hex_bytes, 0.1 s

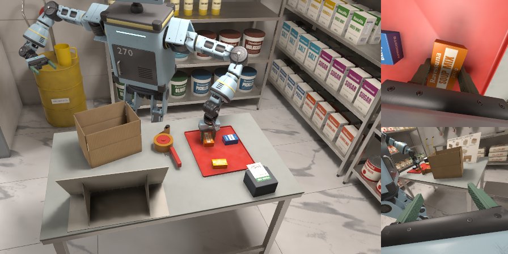R -801 892 1625, 75 17 -64, -65 -1 -76, 96. L 168 1101 1313, 1 100 0, -99 1 -15, 54. Base. Camera 1124, 4 61 79, 100 -6 0

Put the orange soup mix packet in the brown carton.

80080080080080080020E80483E6CC7FF7FA7E49D4800800800
